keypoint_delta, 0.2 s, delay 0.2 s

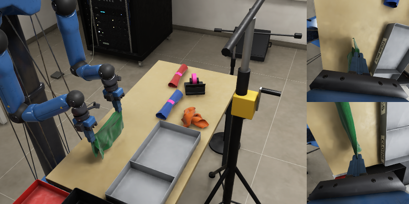R -345 995 1054, 14 99 -7, 88 -16 -46, 3. L -238 995 1267, 14 99 -7, 87 -15 -46, 2. Base. Camera 1165, -4 60 80, 100 6 0

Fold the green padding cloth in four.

R511484530508498496500499500 L515483530499500501507499497 B500500500
